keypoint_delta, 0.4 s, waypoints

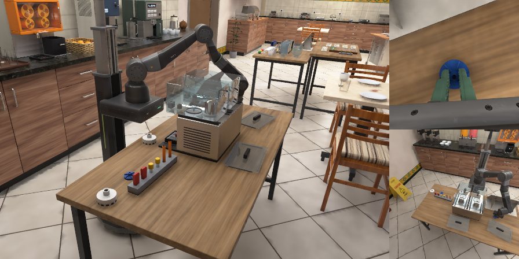R 258 687 1752, -19 97 16, 64 0 77, 15. Base. Camera 714, 2 42 91, 100 -4 0

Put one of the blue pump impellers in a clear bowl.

R490361485509499510490499488 B500500500
